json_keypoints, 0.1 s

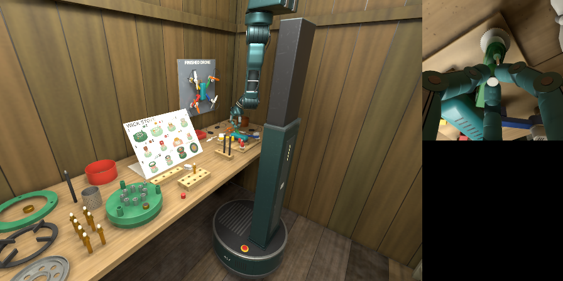R 300 -222 868, -5 -1 -100, -87 -49 5, 8, tips 0 -12 152, 10 6 152, -12 7 152. Base. Camera -443 964 1352, 59 -70 -40, -76 -65 1
{"arm": {"points": [305.5, -220.3, 987.7, 311.7, -214.9, 867.2, 287.6, -228.4, 868.6], "thumb": [0.0, -11.5, 151.8], "index": [10.0, 5.8, 152.5], "middle": [-11.6, 6.7, 152.3]}, "base": [0.0, 0.0, 0.000]}

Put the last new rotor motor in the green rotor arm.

{"arm": {"points": [305.4, -220.3, 979.6, 308.3, -216.7, 859.3, 290.9, -226.5, 860.3], "thumb": [0.0, -7.0, 150.1], "index": [3.1, 2.1, 148.7], "middle": [-5.5, 2.6, 149.2]}}
